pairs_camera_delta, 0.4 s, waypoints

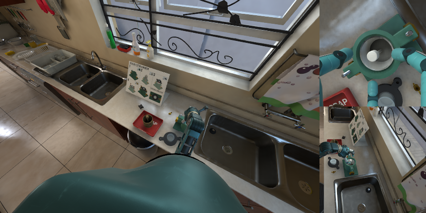R 212 86 739, 18 28 94, -5 96 -28, 69, tips 0 -44 153, 37 21 153, -36 21 152. Base. Camera 799, 0 -60 -80

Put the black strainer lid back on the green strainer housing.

position x=-53 y=+29 z=-21 rotation rx=-8.0 ry=-7.9 rz=-8.2 grip=+13 thumb thumb_x=+0 thumb_y=-6 thumb_z=+0 index index_x=+6 index_y=+3 index_z=+0 middle middle_x=-7 middle_y=+4 middle_z=+0 | base forward=+0 left=+0 turn_left=+0.0
